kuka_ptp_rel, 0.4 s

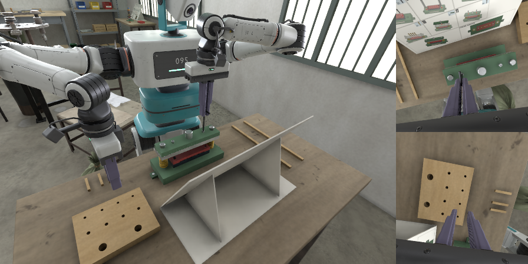R joints 127 61 -125 113 -75 82 126, 409 -309 108, 0 -1 -100, -99 -17 0, 25. L joints 110 17 -81 111 113 -96 -82, 314 14 202, 0 0 -100, 2 -100 0, 4. Torso joints 309. Base. Camera 836 -284 539, -72 38 -58, 44 90 4

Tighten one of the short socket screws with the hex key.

R: PTP_REL {A1 -0.04, A2 0.03, A3 -0.03, A4 0.06, A5 -0.07, A6 -0.07, A7 0.03}
L: PTP_REL {A1 -5.27, A2 -0.92, A3 5.17, A4 0.46, A5 -3.37, A6 -4.83, A7 -49.04}
L: GRIP(0.0)
